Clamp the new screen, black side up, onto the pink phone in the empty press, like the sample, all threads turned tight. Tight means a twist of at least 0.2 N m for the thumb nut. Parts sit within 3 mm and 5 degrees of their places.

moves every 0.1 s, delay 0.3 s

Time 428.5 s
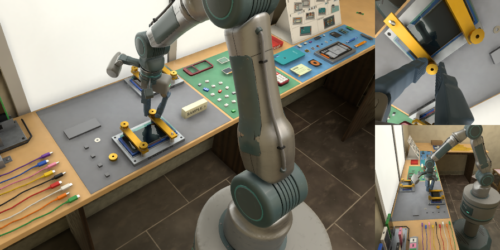C543 R483678450495600502407495538023e530552390

R505498501501559500500
R506498500501558500500
R505498499501551500500
R504498498500542500510
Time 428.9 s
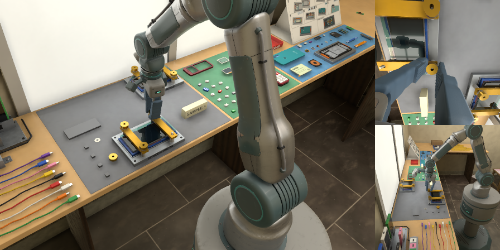C543 R485678452499600505471495595023e530552390

R502498498500525499509
hold
hold
R500499499501496500500
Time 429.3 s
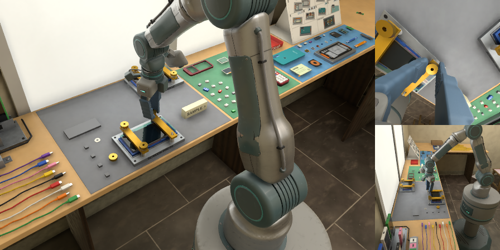C543 R487678452503600505539494592023e530552390

R498499500500482501500
R497499502500466501500
R495499502500452500500
R493498499500445500500
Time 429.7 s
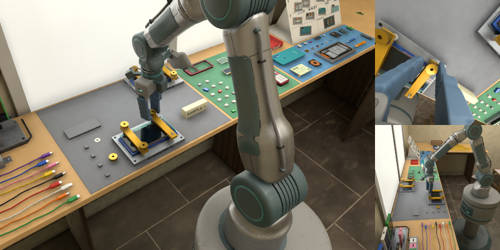C543 R488678452504600505550493586032e529552390

R492498497500442500500
R493498496501441501500
R494499495500441501500
R496499493500441501500
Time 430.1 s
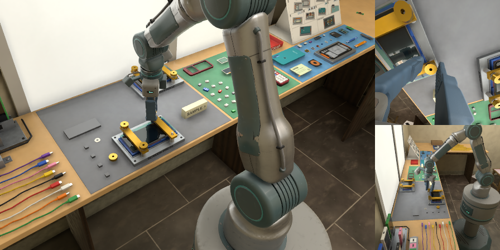C543 R486678453501600505498495600032e529552391

R497499492500441500500
R498498491500441500500
R499498491500441501500
R501499491499441501500
